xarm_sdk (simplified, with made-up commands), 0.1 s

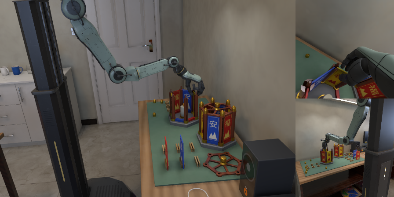R 727 135 194, 8 1 -100, 99 -9 8, 20, tips 19 36 149, 31 75 150, 8 76 150, -14 50 73. Base. Camera 394 -1309 774, 2 93 -38, 100 -5 -7
arm.set_servo_cartesian([726.8, 135.3, 193.6, 175.3, -1.3, 85.0])
arm.set_gripper_position(149)
arm.move_thumb(19.0, 36.4, 148.8)
arm.move_index(30.9, 75.4, 150.3)
arm.move_middle(8.0, 75.9, 149.7)
arm.move_ring(-13.6, 50.2, 72.6)
base.move(0.0, 0.0, 0.0)

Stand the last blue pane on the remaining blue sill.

arm.set_servo_cartesian([726.8, 135.4, 207.4, 175.3, -1.3, 85.0])
arm.set_gripper_position(157)
arm.move_thumb(19.0, 36.1, 148.9)
arm.move_index(31.1, 75.8, 150.1)
arm.move_middle(8.0, 76.6, 149.7)
arm.move_ring(-13.6, 49.2, 78.6)
